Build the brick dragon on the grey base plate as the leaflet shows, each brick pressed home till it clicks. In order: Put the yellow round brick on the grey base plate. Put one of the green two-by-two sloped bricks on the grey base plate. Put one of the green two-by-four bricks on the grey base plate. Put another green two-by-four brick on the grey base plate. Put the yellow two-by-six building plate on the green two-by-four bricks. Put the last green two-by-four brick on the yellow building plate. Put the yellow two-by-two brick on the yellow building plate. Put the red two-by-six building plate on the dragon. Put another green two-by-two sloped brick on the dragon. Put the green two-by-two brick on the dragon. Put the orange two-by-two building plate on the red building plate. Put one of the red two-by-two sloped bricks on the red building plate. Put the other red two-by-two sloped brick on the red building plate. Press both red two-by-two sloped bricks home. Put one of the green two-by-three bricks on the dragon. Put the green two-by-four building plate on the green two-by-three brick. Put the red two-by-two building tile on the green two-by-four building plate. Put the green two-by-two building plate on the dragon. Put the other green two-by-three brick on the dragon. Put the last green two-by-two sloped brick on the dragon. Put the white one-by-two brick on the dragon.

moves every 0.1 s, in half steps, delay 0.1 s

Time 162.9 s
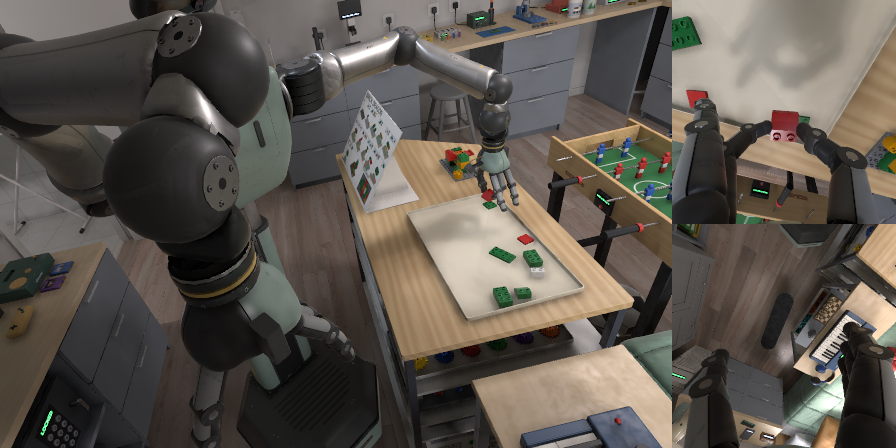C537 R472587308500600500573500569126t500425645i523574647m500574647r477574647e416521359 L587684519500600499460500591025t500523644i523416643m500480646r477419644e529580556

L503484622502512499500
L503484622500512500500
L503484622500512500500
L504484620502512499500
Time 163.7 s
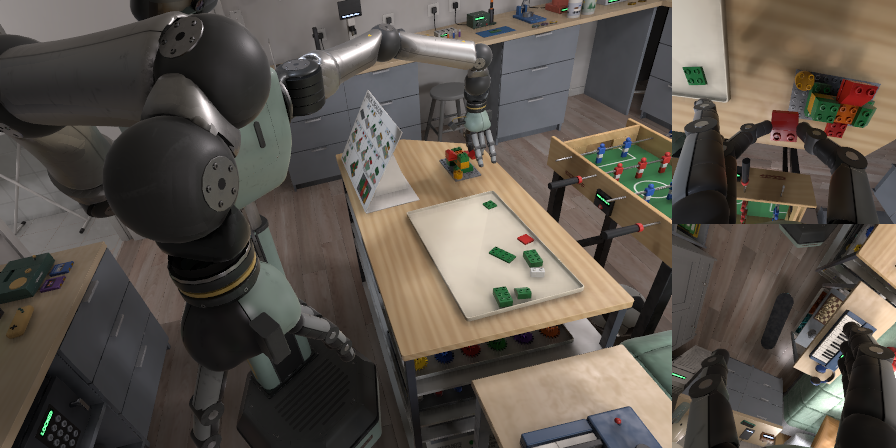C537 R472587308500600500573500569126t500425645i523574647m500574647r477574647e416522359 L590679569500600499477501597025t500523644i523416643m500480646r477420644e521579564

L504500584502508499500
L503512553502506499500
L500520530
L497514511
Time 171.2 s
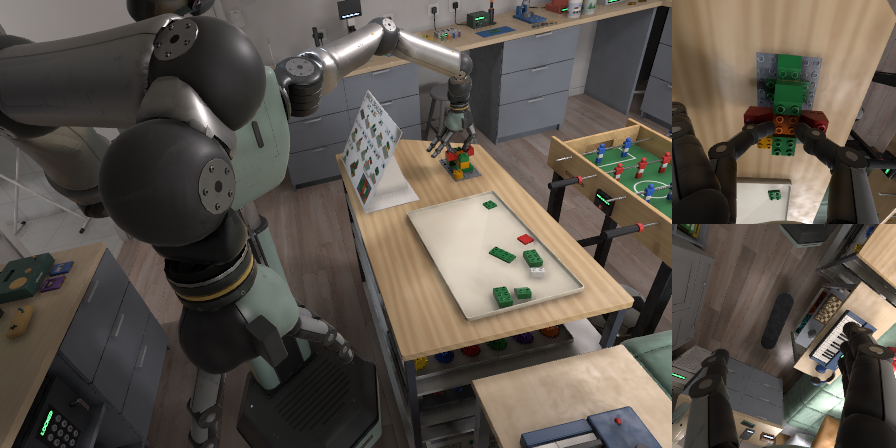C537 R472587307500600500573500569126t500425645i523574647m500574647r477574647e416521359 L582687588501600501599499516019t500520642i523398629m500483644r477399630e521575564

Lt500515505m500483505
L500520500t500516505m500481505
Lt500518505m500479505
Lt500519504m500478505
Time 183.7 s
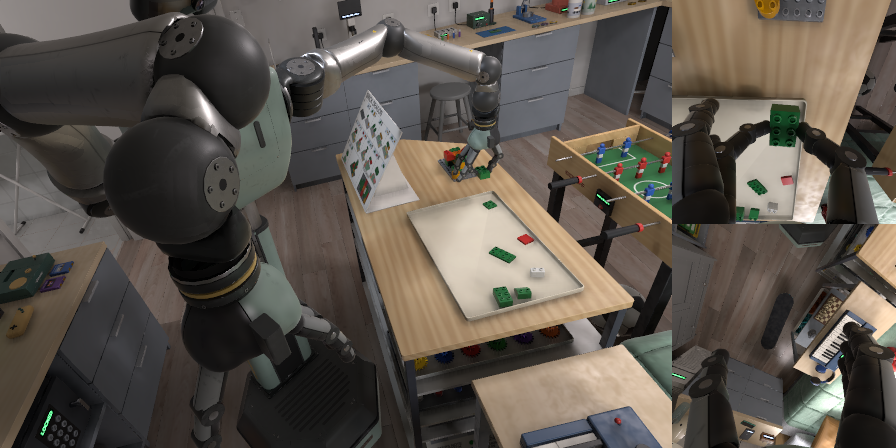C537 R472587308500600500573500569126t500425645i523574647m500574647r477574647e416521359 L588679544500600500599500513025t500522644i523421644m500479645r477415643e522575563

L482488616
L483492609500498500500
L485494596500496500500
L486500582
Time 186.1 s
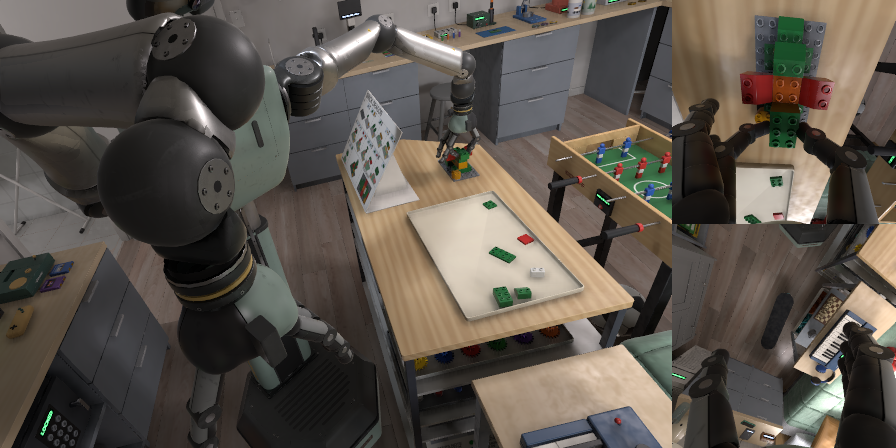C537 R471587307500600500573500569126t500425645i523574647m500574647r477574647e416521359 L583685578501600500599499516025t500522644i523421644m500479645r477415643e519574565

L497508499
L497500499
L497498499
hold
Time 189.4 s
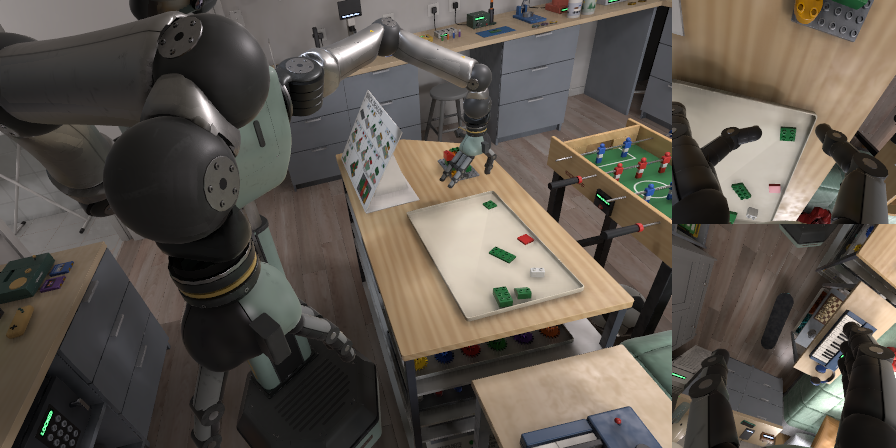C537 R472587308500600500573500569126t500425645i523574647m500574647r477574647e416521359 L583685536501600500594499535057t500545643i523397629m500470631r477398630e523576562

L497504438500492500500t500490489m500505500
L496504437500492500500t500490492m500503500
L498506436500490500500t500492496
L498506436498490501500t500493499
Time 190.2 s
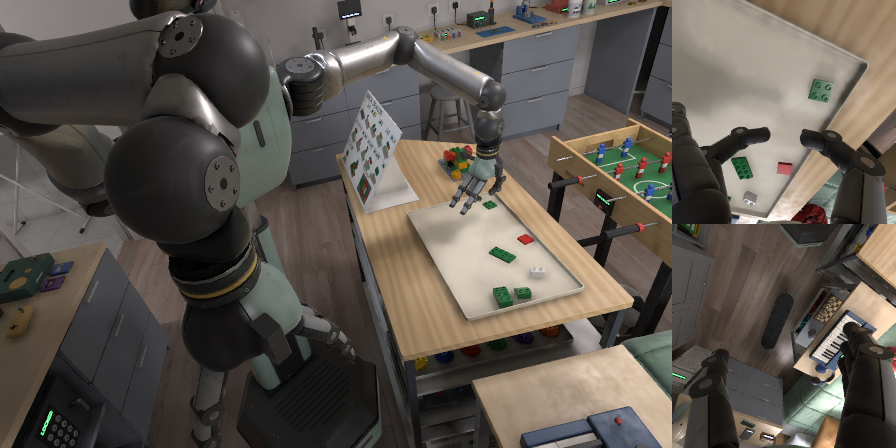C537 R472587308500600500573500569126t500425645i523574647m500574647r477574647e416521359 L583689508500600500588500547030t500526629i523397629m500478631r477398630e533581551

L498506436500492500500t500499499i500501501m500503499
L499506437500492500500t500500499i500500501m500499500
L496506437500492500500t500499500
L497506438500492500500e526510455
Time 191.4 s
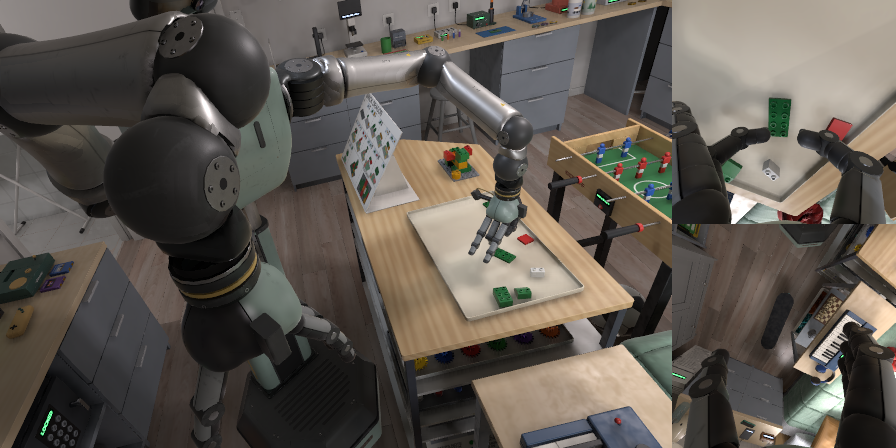C537 R472587308500600500573500569126t500425645i523574647m500574647r477574647e416521359 L583695467500600500578500563027t500523629i523399630m500478630r477398629e548589523

hold
hold
hold
L497498499
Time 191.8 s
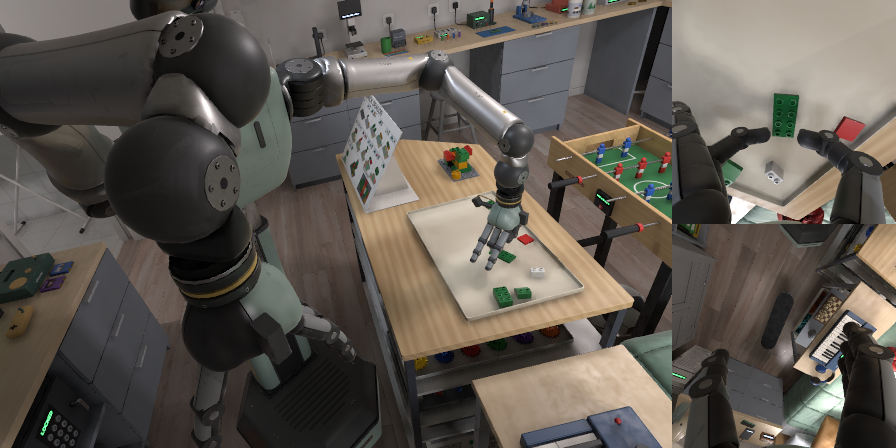C537 R472587308500600500573500569126t500425645i523574647m500574647r477574647e415521359 L583698465500600500577500564027t500523629i523399630m500478630r477398629e548591521

hold
L496508500
L496520500
L496526500
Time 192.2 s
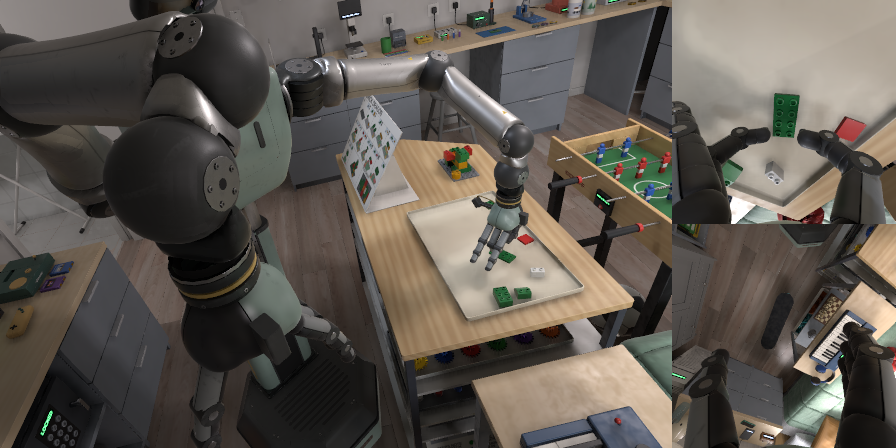C537 R472587308500600500573500569126t500425645i523574647m500574647r477574647e416521359 L583699465500600500577500564027t500523629i523399630m500478630r477398629e549591521

L496524500
L497516499
L497508499
L496504500
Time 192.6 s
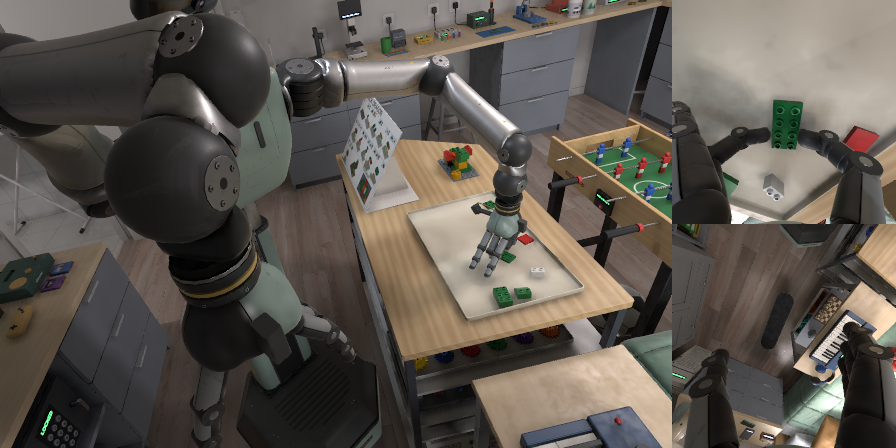C537 R472587308500600500573500569126t500425645i523574647m500574647r477574647e416521359 L583704465500600500577500564027t500523629i523399630m500478630r477398629e549593519

hold
L498498501
hold
hold
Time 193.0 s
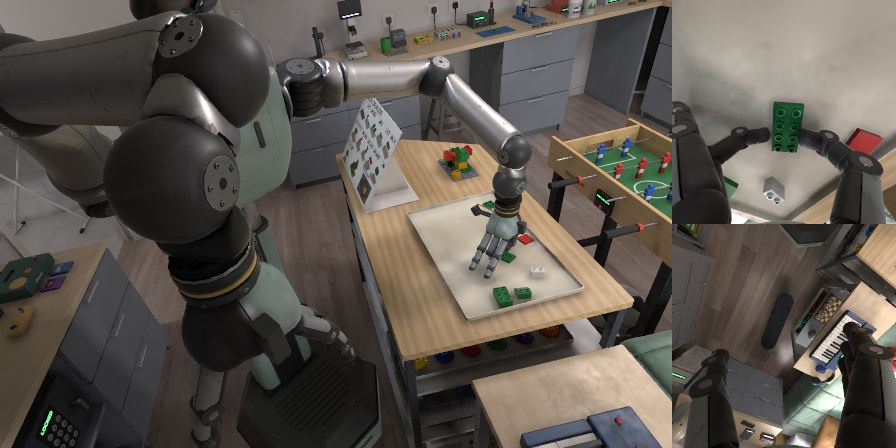C537 R472587308500600500573500569126t500425645i523574647m500574647r477574647e416521359 L583705465500600500577500564027t500523629i523399630m500478630r477398629e549594519

Lt500496500m500504500
Lm500505500
Lt500496500
Lt500496500m500505500
Lm500505500
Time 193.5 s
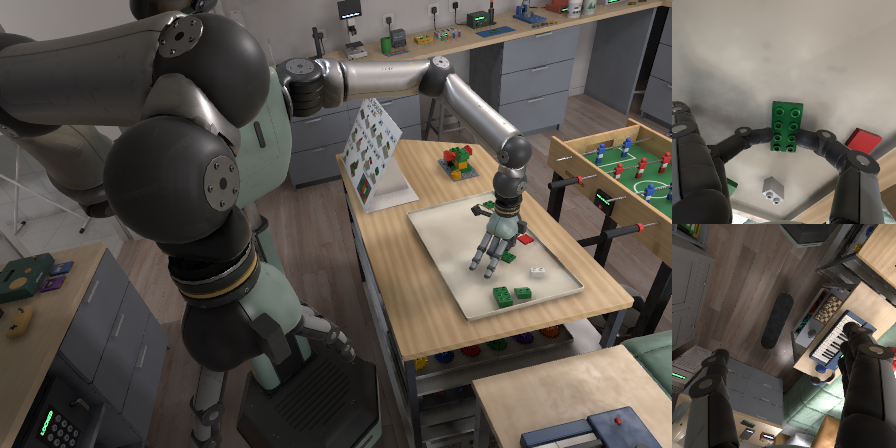C537 R472587308500600500573500569126t500425645i523574647m500574647r477574647e416521359 L583705465500600500577500564020t500520629i523399630m500483630r477398629e549594519

Lt500497500
Lt500501499m500502499
Lt500499498i500501500m500505497r500502501
Lt500497497i500504503m500508495r500505504
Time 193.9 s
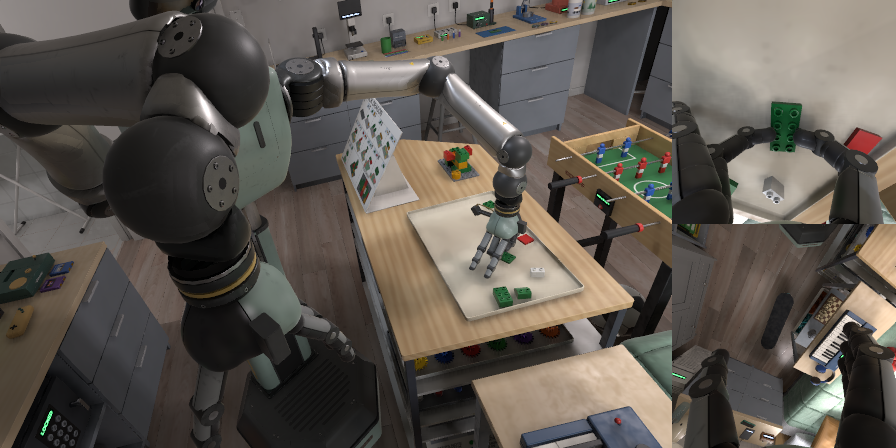C537 R472587308500600500573500569126t500425645i523574647m500574647r477574647e416521359 L583705465500600500577500564017t500520629i523399631m500484631r477398630e549594519

Lt500496497i500507506r500506505
Lt500494497i500506505m500508496r500506505
Li500504503r500506505
Li500504502r500506505
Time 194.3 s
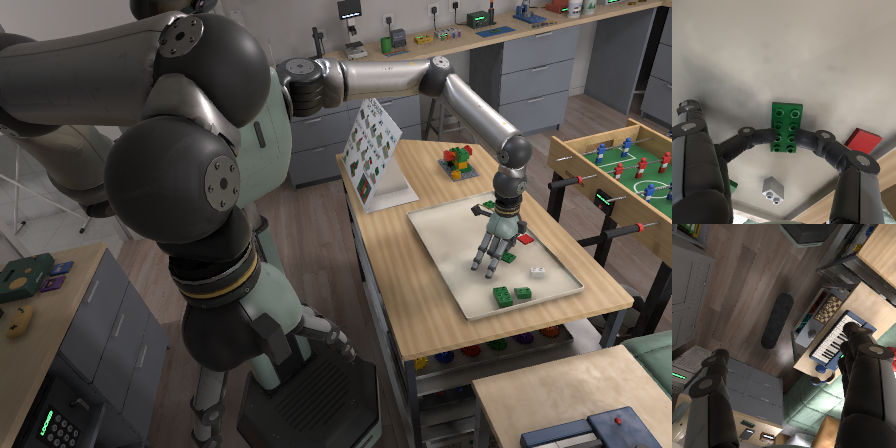C537 R472587308500600500573500569126t500425645i523574647m500574647r477574647e416521359 L583705465500600500577500564017t500520629i523407637m500485630r477404635e549594519

Li500503502r500507505
Li500503502
L497494499i500505503r500503502
L497488499i500504502r500503502
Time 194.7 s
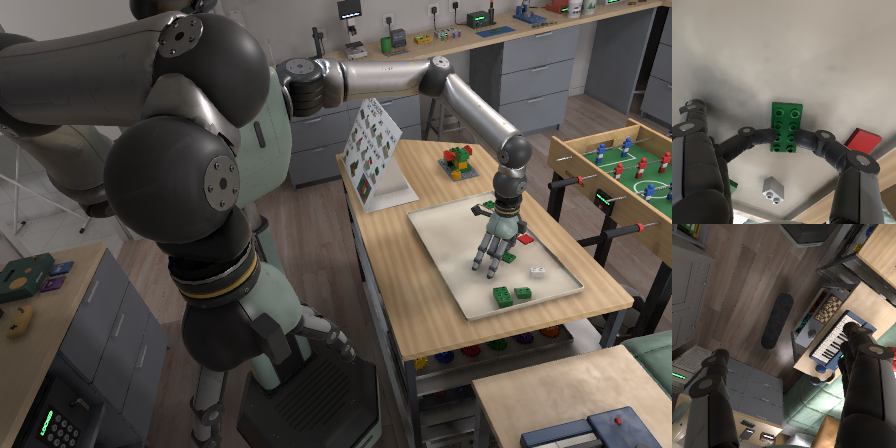C537 R472587308500600500573500569126t500425645i523574647m500574647r477574647e416521359 L583705465500600500577500564017t500520629i523411640m500485630r477411640e549594519

L498482501
L496470502i500503501
L496456505i500504502
L498450526502502499500i500505502
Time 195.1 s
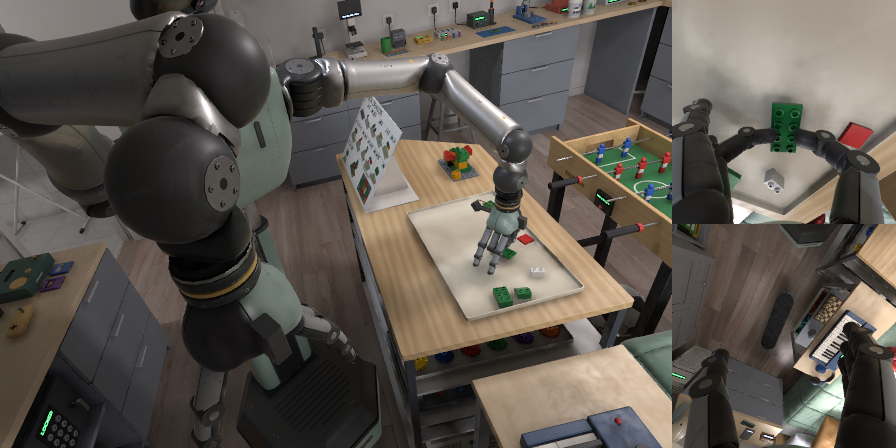C537 R472587308500600500573500569126t500425645i523574647m500574647r477574647e416521359 L583698465500600499577500564017t500520629i523416642m500485630r477413641e548591522

L497452563502508499500i500505502
L498460591500514500500
L499472609498516501500
L498476616500516500500
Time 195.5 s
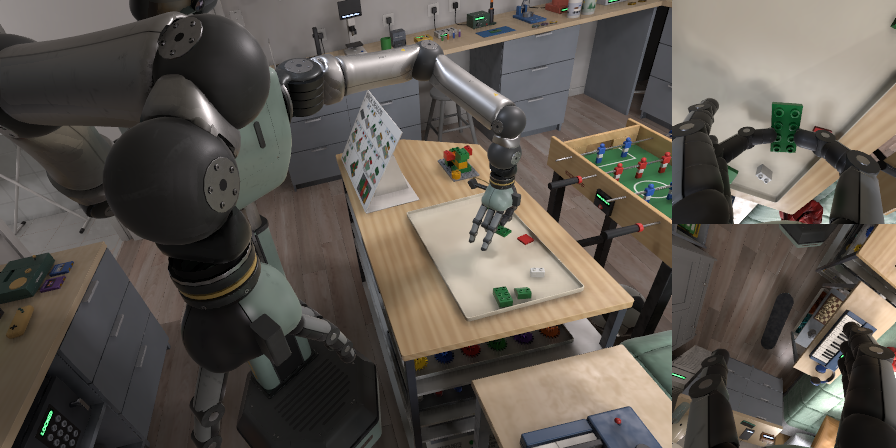C537 R472587308500600500573500569126t500425645i523574647m500574647r477574647e415521359 L583690483500600500582500557017t500520629i523421644m500485630r477413641e543586537

L497476619500516500500
L496476617500516500500
L496476617501516502500
L498476616501516502500
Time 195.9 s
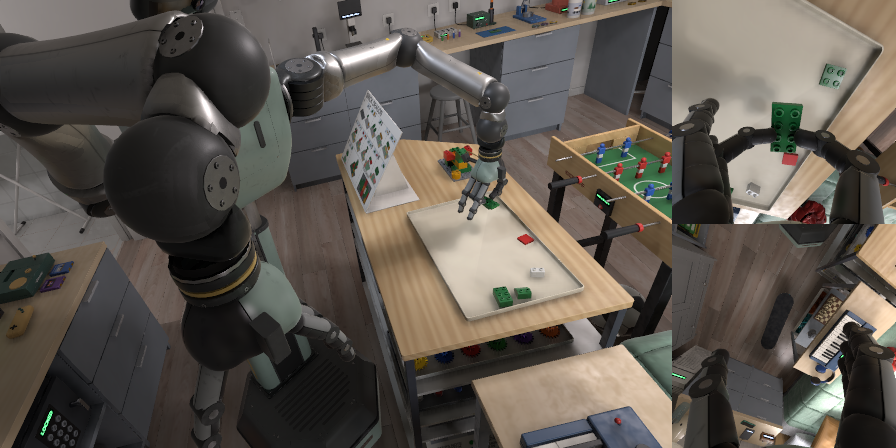C537 R472587308500600500573500569126t500425645i523574647m500574647r477574647e416521359 L582685509500600500589500546017t500520629i523421644m500485630r477413641e532580553

L499476618500516500500
L498476616499516498500
L497476619500516500500
L497478615500516500500e465490532
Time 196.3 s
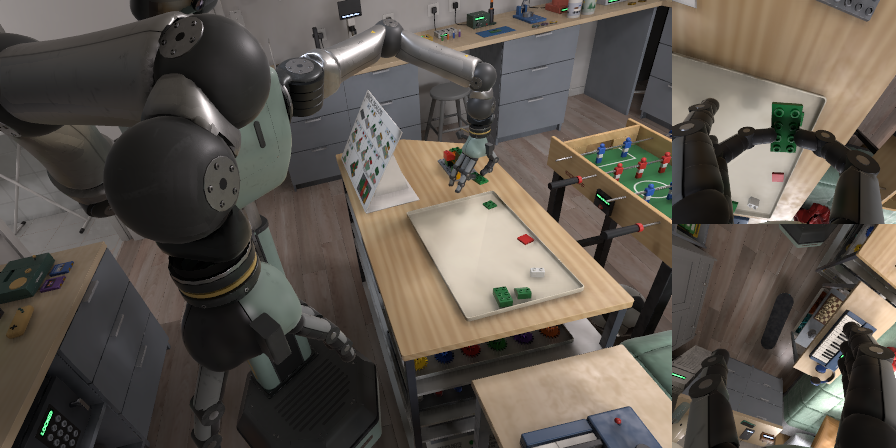C537 R472587308500600500573500569126t500425645i523574647m500574647r477574647e416521359 L582681536500600500594500534017t500520629i523421644m500485630r477413641e522575563

L498480616502514499500
L498482616502514499500
L497488615500516500500
L499492605499514498500
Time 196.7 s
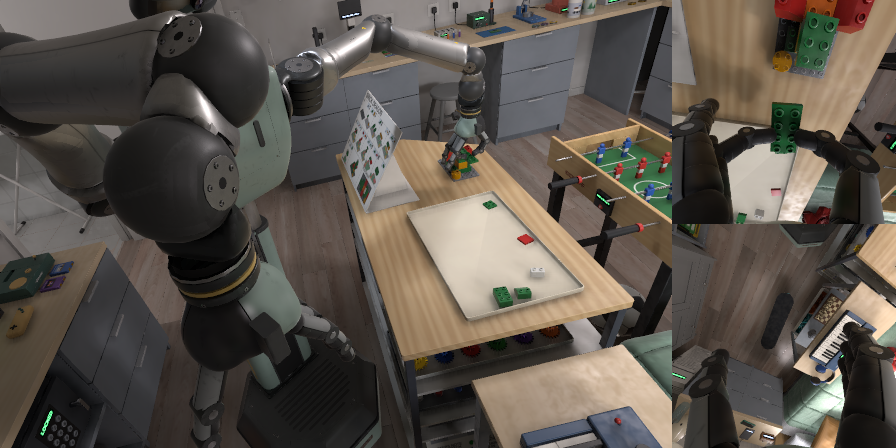C537 R472587308500600500573500569126t500425645i523574647m500574647r477574647e416521359 L582677558500600500597500525017t500520629i523421644m500485630r477413641e517574567

L498496587499512498500
L497506563502508499500
L497520533502504499500
L498518513
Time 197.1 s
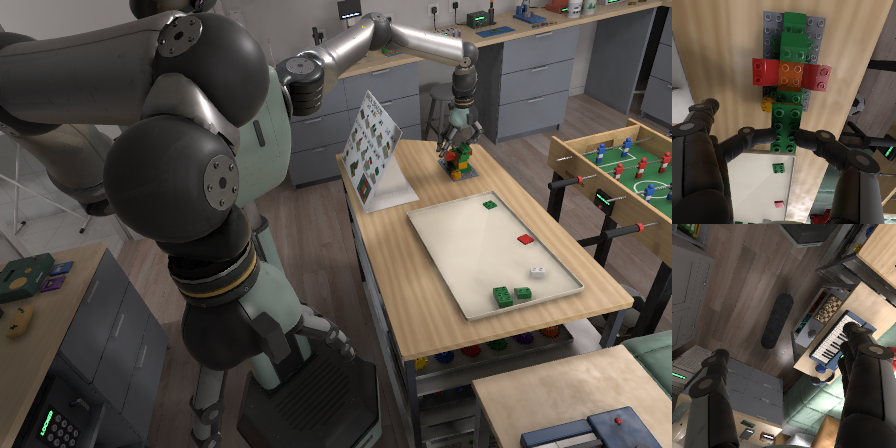C537 R472587308500600500573500569126t500425645i523574647m500574647r477574647e416521359 L582679576500600500599500517017t500520629i523421644m500485630r477413641e516572567

L497506504
hold
L497498499500502500500
hold
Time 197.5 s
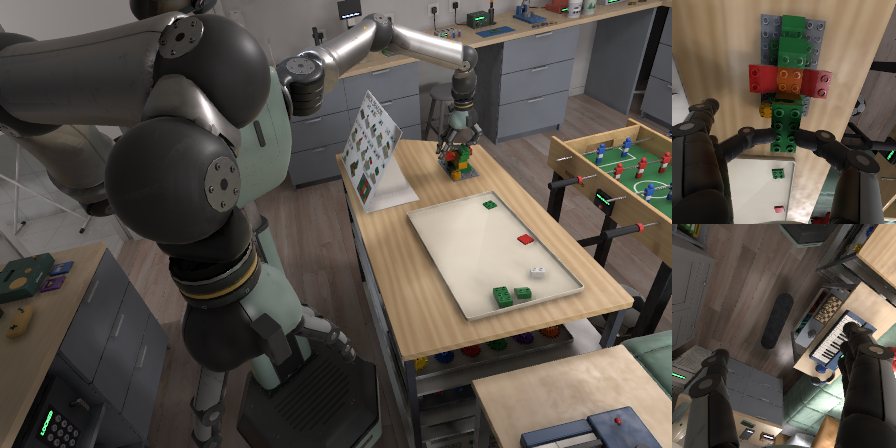C537 R472587308500600500573500569126t500425645i523574647m500574647r477574647e416521359 L582680576500600500599500517017t500520629i523421644m500485630r477413641e516573567

hold
L497504499501500497500
L499508498502500495500
L498508501
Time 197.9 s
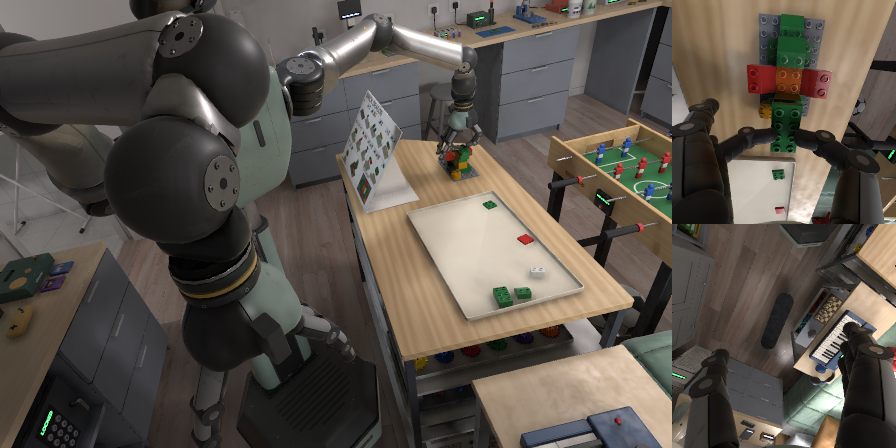C537 R472587308500600500573500569126t500425645i523574647m500574647r477574647e416521359 L582682576501600501599498516017t500520629i523421644m500485630r477413641e516573567

L498506501
hold
hold
L498508501
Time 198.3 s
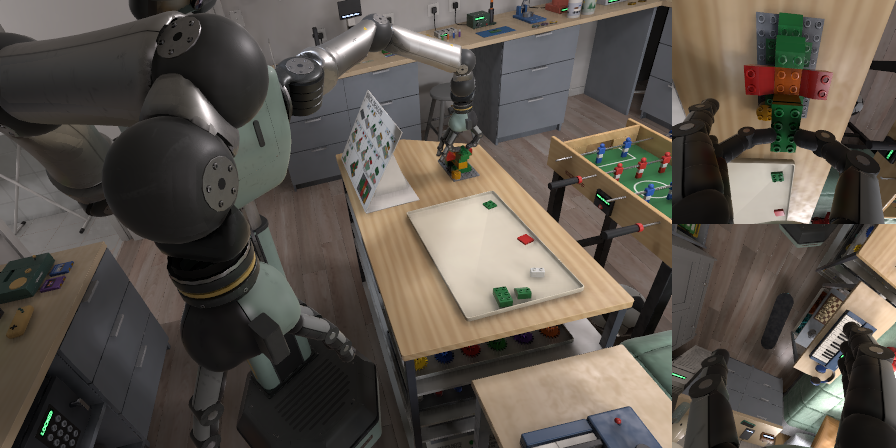C537 R472587308500600500573500569126t500425645i523574647m500574647r477574647e416521359 L583683576502600501599498516017t500520629i523421644m500485630r477413641e516573567

L496516502499500498500
L496520502
L496522502
hold
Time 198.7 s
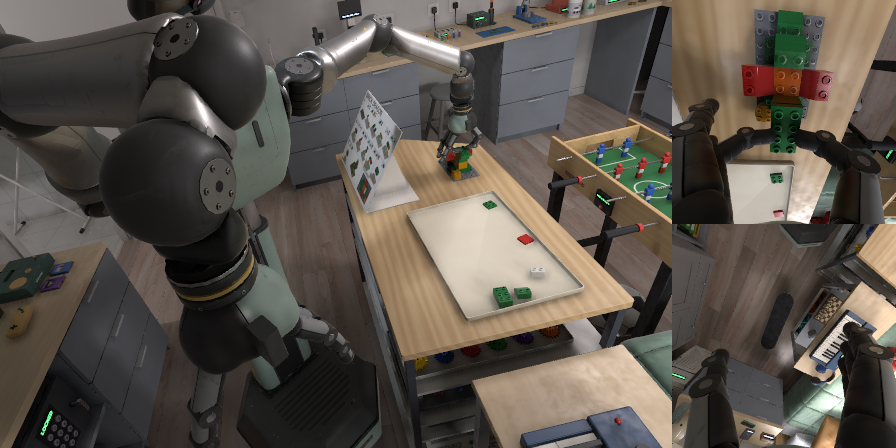C537 R472587307500600500573500569126t500425645i523574647m500574647r477574647e416521359 L583684576503600501599497516018t500520627i523421644m500484628r477413641e517573567

hold
L498506501e500512500
L497496499e496506502
L497494499
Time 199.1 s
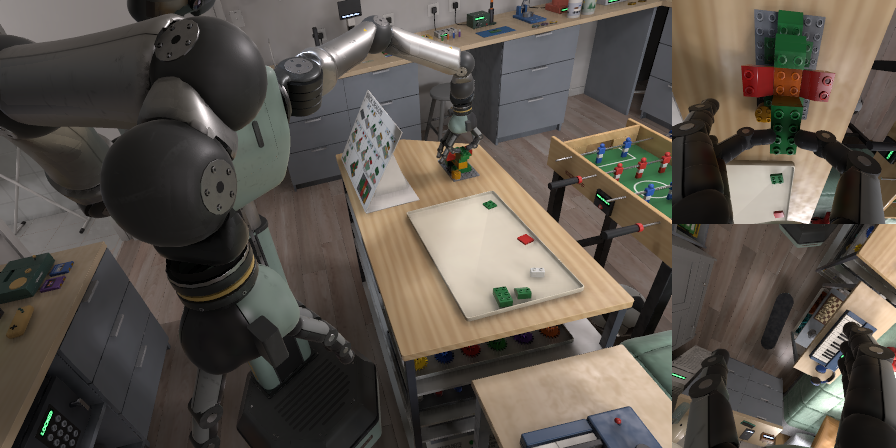C537 R472587308500600500573500569126t500425645i523574647m500574647r477574647e416521359 L583684576503600501599497516018t500520628i523421644m500484629r477413641e516574567

hold
L496496500
hold
hold
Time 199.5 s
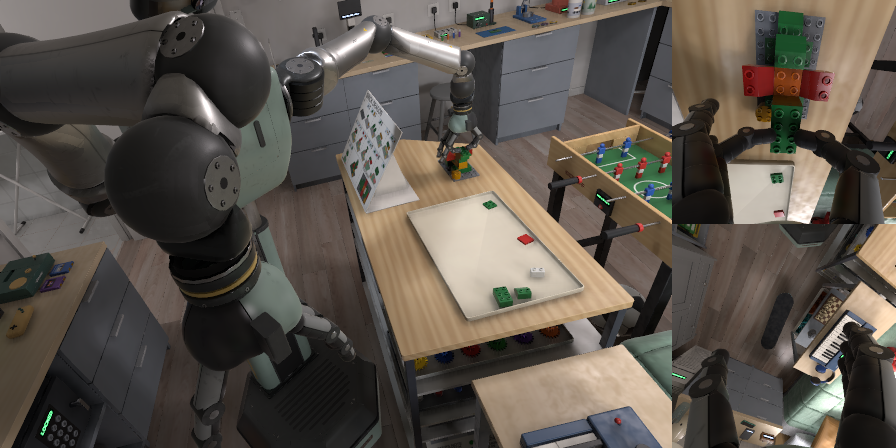C537 R472587308500600500573500569126t500425645i523574647m500574647r477574647e416521359 L583684576503600500599497516017t500520629i523421644m500485630r477413641e516574568

hold
Lt500497499m500505498
Lt500501500m500501500
L497496499m500499500
hold
Lt500502500m500498500
Lt500503500i500494497m500496500r500496498
Lt500506500i500487493m500493500r500492494
L497494499t500509501i500486492m500490500r500493495
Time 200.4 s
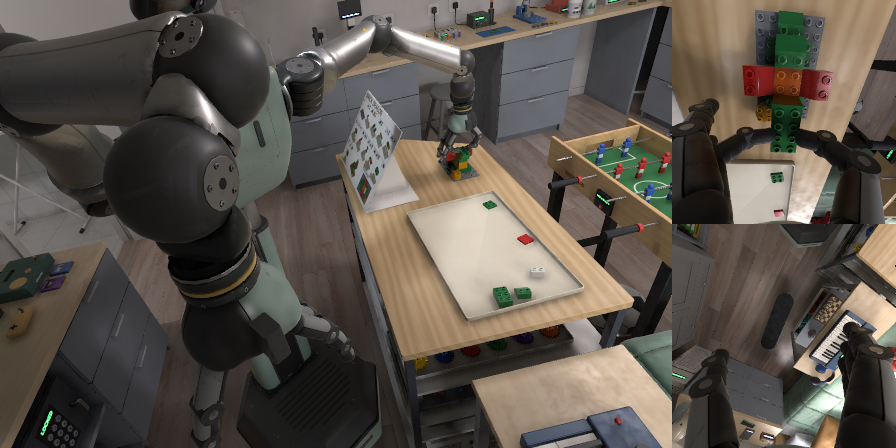C537 R472587308500600500573500569126t500425645i523574647m500574647r477574647e416521359 L583683576503600500599497516021t500521629i523421644m500483630r477413641e515574568

L497474495500498500500t500508500i500487491m500490500r500489491
L501458484500490500500i500489492
L507468449500474500500i500491494r500490492
L515486413498456501500i500495496r500493495
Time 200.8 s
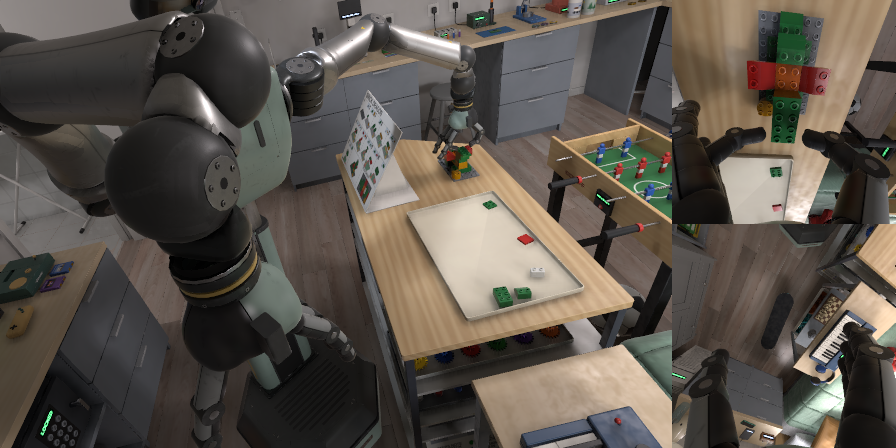C537 R472587308500600500573500569126t500425645i523574647m500574647r477574647e416521359 L583679575503600501598497519039t500529629i523405635m500473630r477406636e514572568

L520500397499448503500i500496497r500494495
L524508390501444502500
L522516391501442502500
L518518393500442500500r500499499
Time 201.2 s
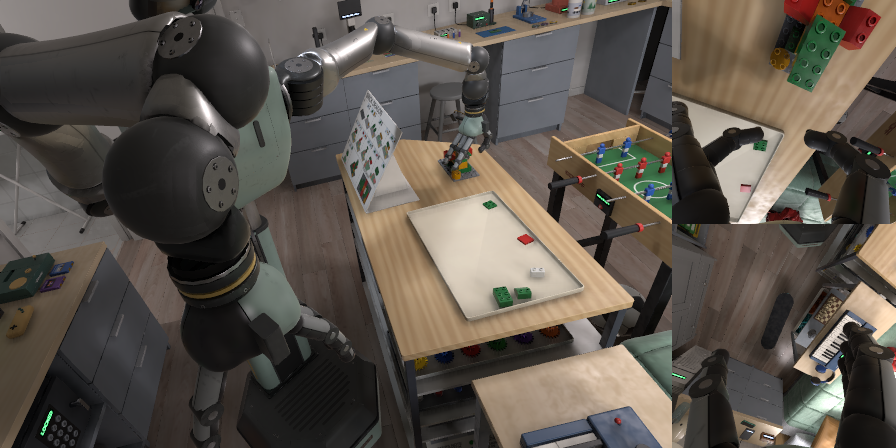C537 R472587308500600500573500569126t500425645i523574647m500574647r477574647e416521359 L588678554502600501585498553042t500530629i523398630m500471630r477398630e520575565

L518520396498444501500
L518520396498444501500
L518522396500444500500
L518524393500442500500r500498498
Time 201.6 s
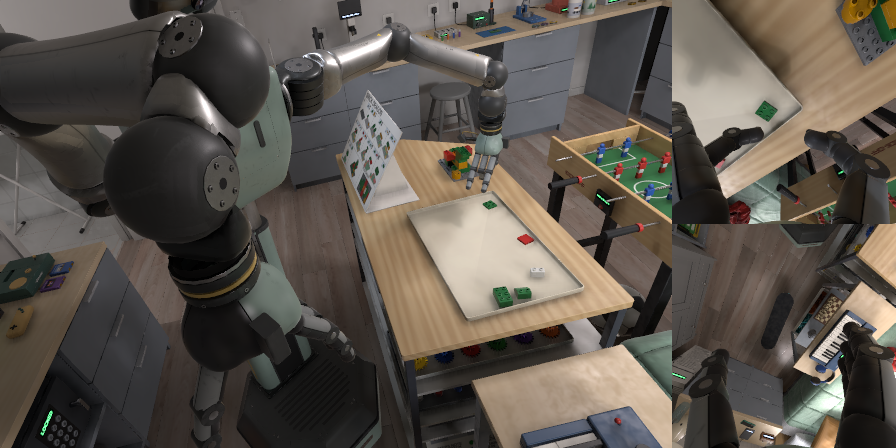C537 R472587308500600500573500569126t500425645i523574647m500574647r477574647e416521359 L592683530501600501554499584042t500531629i523397629m500471630r477399630e530579555

L519522395500442500500
L520522392498442501500e550520424
L519522395498444501500
L520520397500444500500
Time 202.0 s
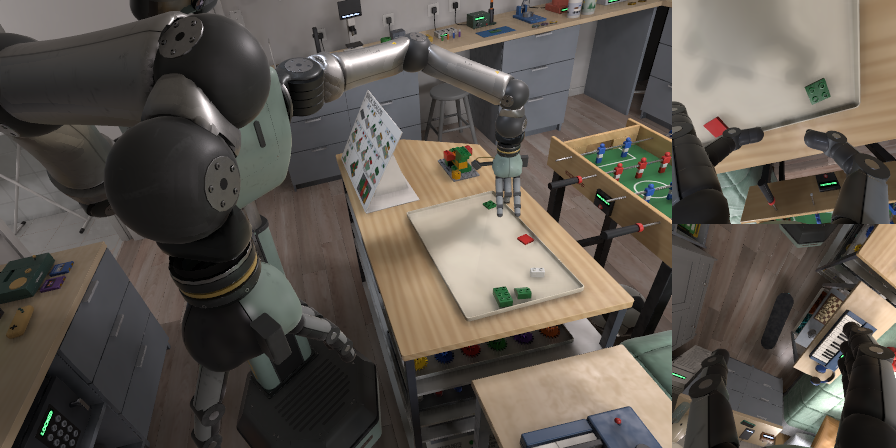C537 R472587308500600500573500569126t500425645i523574647m500574647r477574647e416521359 L598690504500600501508499600042t500531629i523397629m500471630r477399631e543585537

L517522399500444500500
L516522406499448498500
L513528425499460498500
L506534452500472500500
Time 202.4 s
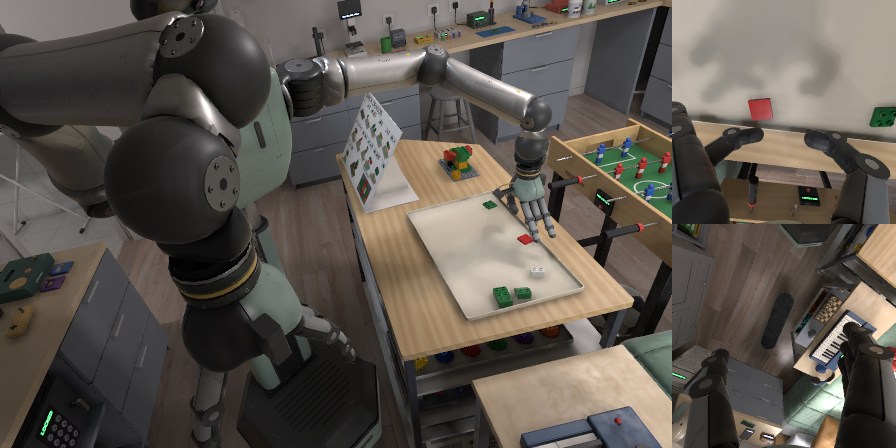C537 R472587308500600500573500569126t500425645i523574647m500574647r477574647e416521359 L603695482500600500468500595042t500531629i523397629m500471630r477399631e549591519

L501520477
L499504494499496498500
hold
hold
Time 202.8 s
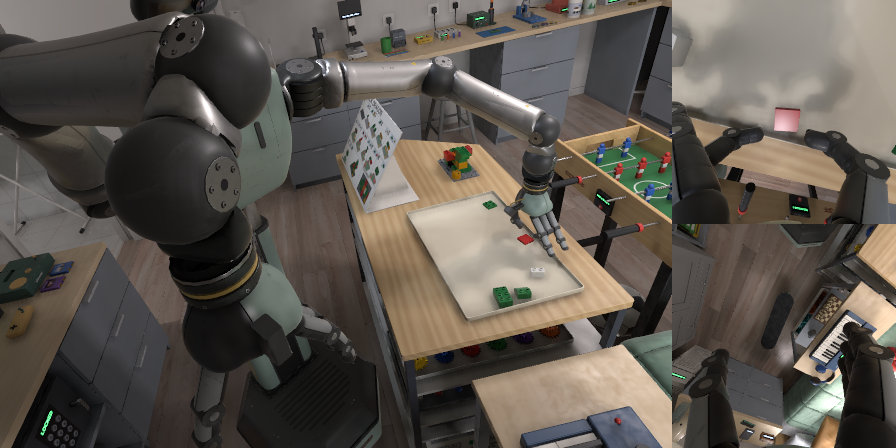C537 R472587308500600500573500569126t500425645i523574647m500574647r477574647e415521359 L604700478500600500459500591042t500531629i523397629m500471630r477399631e550593516

hold
hold
L496512500
L496526500
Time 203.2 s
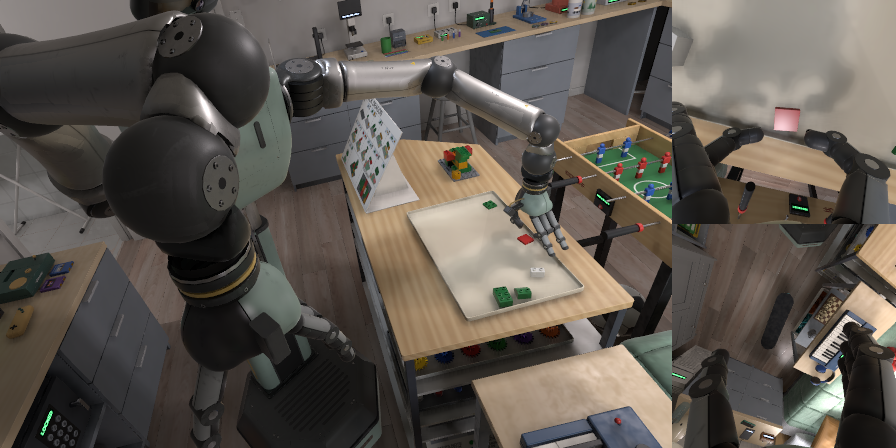C537 R472587308500600500573500569126t500425645i523574647m500574647r477574647e416521359 L604700478500600500459500591042t500531629i523397629m500471630r477399631e550593516

L496528500
L496522500
L496516502
L497508499
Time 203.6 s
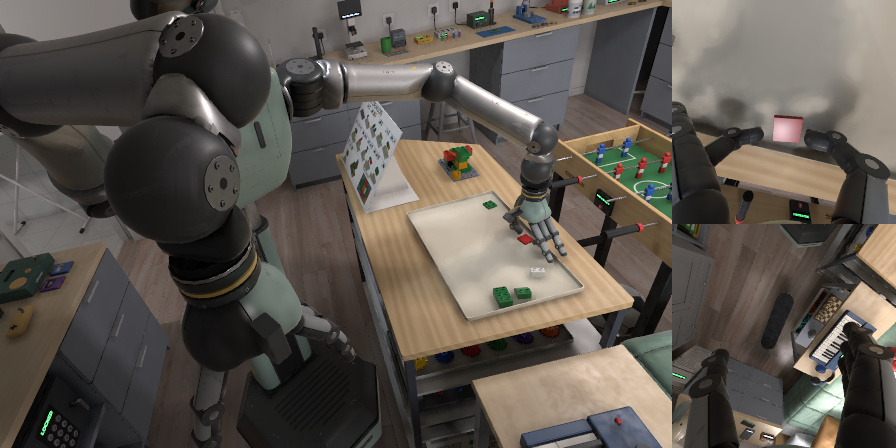C537 R472587308500600500573500569126t500425645i523574647m500574647r477574647e416521359 L603706478500600500459500591042t500531629i523397629m500471630r477399631e549596513

L497502499
hold
Lm500500501
hold
Lt500498501m500501501r500498498
Lt500495500m500504500
Lm500505500
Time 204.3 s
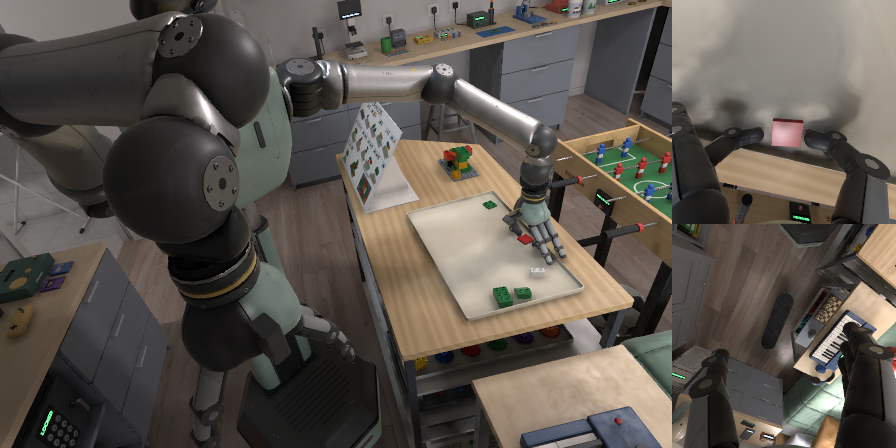C537 R472587308500600500573500569126t500425645i523574647m500574647r477574647e416521359 L603707478500600500460500591041t500530629i523397629m500471630r477399631e549597513

Lt500495500
Lm500505500
Lm500504500
Lt500498500m500504500
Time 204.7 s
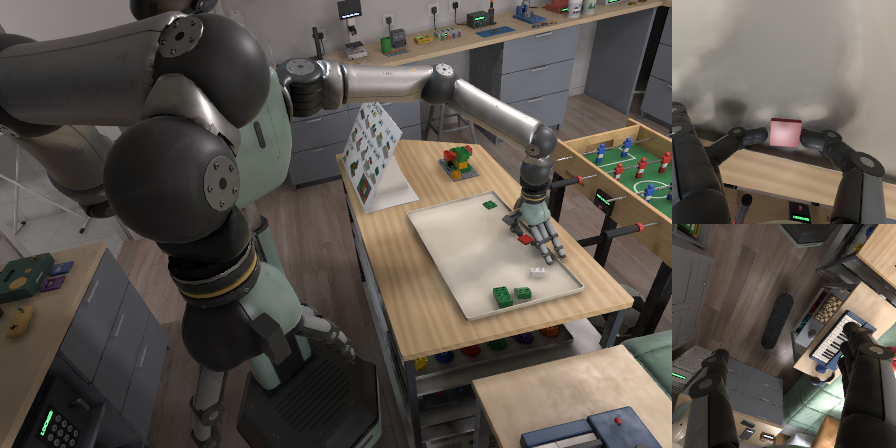C537 R472587308500600500573500569126t500425645i523574647m500574647r477574647e416521359 L603707478500600500459500591031t500525629i523397629m500477630r477399631e549597513

Lt500497500m500504500
Lt500501500m500501500r500498498
Lt500499499i500502502m500504498r500501500
Li500506505r500504503
Lt500497499i500507506m500505498r500505504
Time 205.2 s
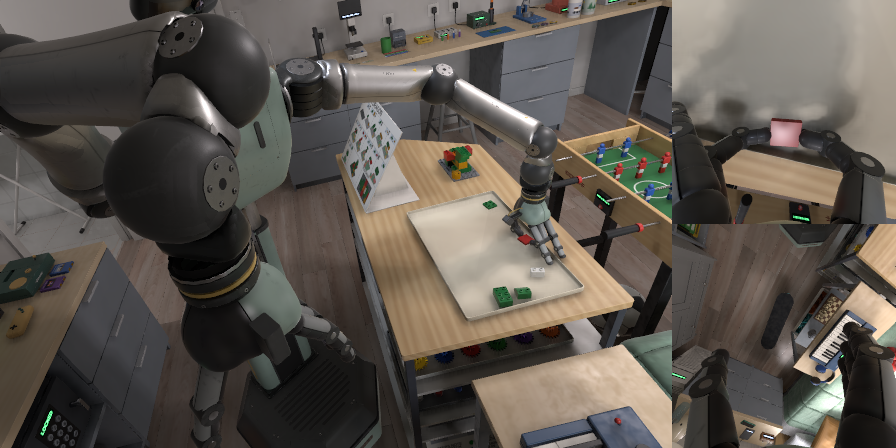C537 R472587308500600500573500569126t500425645i523574647m500574647r477574647e416521359 L603707478500600500460500591028t500525628i523398630m500479630r477401633e549597513

Li500507506r500504503
Li500506505m500504499r500503502
Lt500497499i500507505
Lt500496499i500506505r500501501
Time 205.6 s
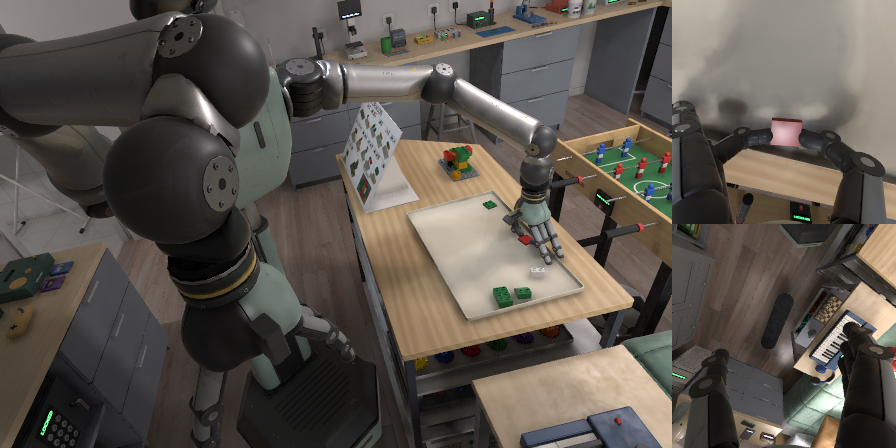C537 R472587308500600500573500569126t500425645i523574647m500574647r477574647e416521359 L604707477501600499460501591026t500525628i523403634m500481629r477408638e549596513

Lm500504500
Li500506504
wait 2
Li500507505r500501501
hold
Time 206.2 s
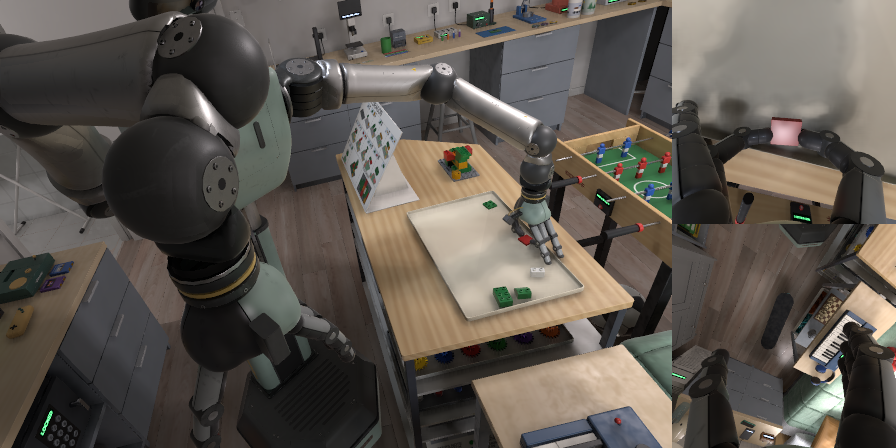C537 R472587308500600500573500569126t500425645i523574647m500574647r477574647e416521359 L604706477501600499459501591025t500524629i523405636m500481630r477408638e549596514

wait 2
L496498505
L496492505i500505504
L495482503t500496499m500505498
L495466503
L495450507502498499500i500501500m500506498
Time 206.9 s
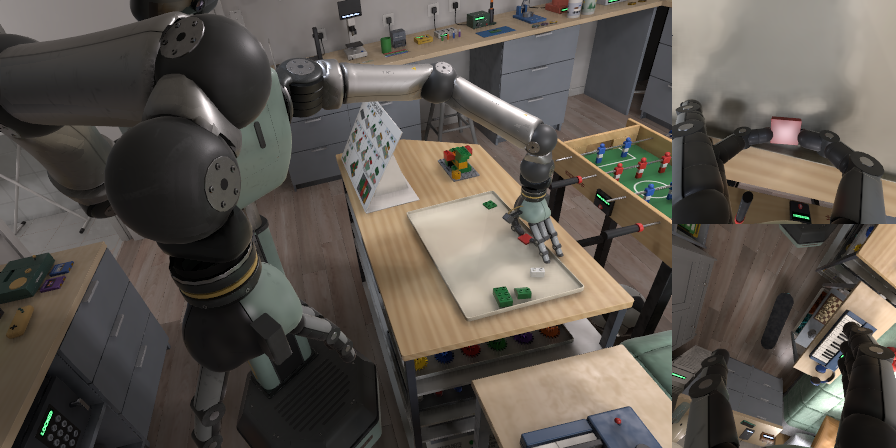C537 R472587308500600500573500569126t500425645i523574647m500574647r477574647e416521359 L603705478500600499459501591025t500524629i523408638m500481631r477409638e549596515

L489446535500486500500
L483450567501472502500
L479458597501460502500i500504502m500506497
L475464608500456500500i500506504
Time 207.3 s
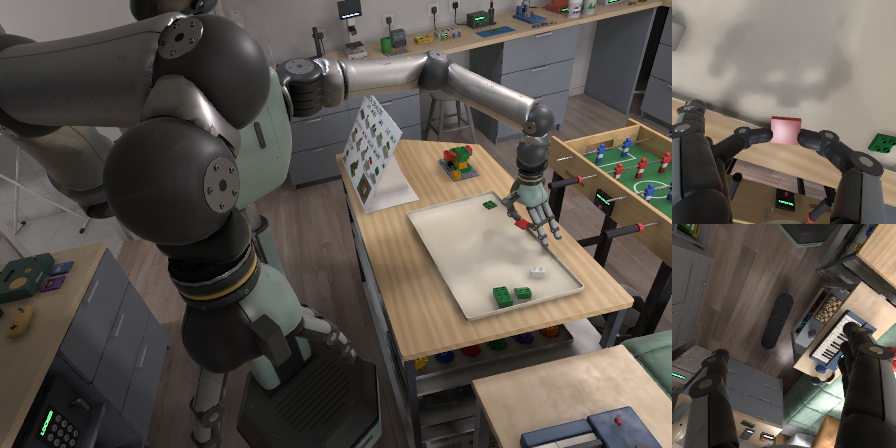C537 R472587308500600500573500569126t500425645i523574647m500574647r477574647e416521359 L602695485500600500450500586025t500523629i523410639m500481631r477409638e547590525

L473468616500454500500
L474468613500454500500i500505502
L474468613501454502500i500501501
L475468611500456500500
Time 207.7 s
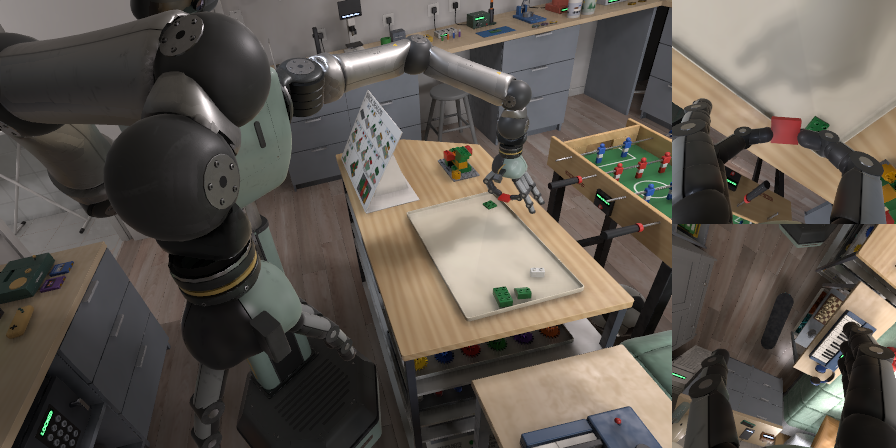C537 R472587308500600500573500569126t500425645i523574647m500574647r477574647e416521359 L596687513500600500421500561025t500523629i523417643m500481631r477409638e536582548

L476468612500456500500i500501500
L476468617500454500500i500499499
L475470615498454501500
Re506504499 L474474613501456502500i500501500e459486538
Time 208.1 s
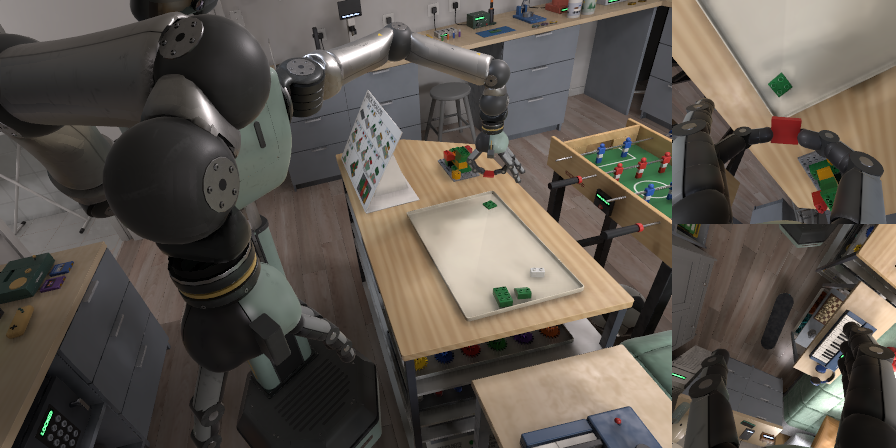C537 R472587308500600500573500569126t500425645i523574647m500574647r477574647e416521359 L591680538500600500405500530025t500523629i523416643m500481631r477409638e525576560

L475478615501456502500
L477486607500458500500
L477492598500460500500
L480498578500468500500
